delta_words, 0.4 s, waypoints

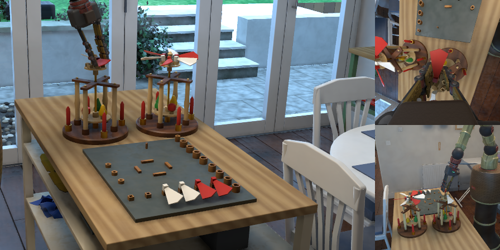R -269 476 1961, 30 95 9, -76 30 -58, 26. Base. Camera 1561, 2 33 94, 100 -5 0

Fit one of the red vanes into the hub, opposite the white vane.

R near 1 close 4 B500500500
